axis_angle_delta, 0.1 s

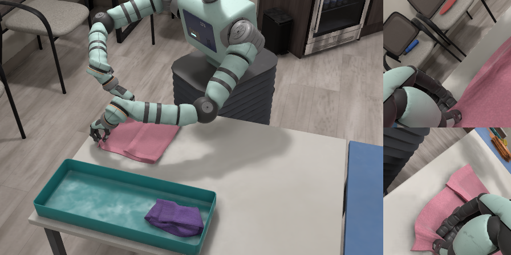R 473 -16 13, 0 0 -100, -53 85 0, 3, tips 13 33 102, 17 48 104, 3 48 103. L 639 82 13, 0 -1 -100, -53 85 -1, 2, tips 14 -35 102, 18 -49 104, 4 -49 104. Base. Camera 1096 1226 1072, -46 -61 -64, -80 61 0

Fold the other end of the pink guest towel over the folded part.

right position: 0.0 0.1 0.2; rotation: -0.88 0.33 0.35 0.1; gripper: 0.0; thumb: 0.1 1.0 -0.3; index: 0.0 -0.6 -0.2; middle: 0.0 -0.2 0.0
left position: -0.1 0.3 0.2; rotation: 0.81 0.59 -0.08 0.3; gripper: 0.0; thumb: 0.0 -0.9 -0.3; index: 0.0 0.7 -0.2; middle: 0.0 0.3 -0.1
base: 0.0 0.0 0.0
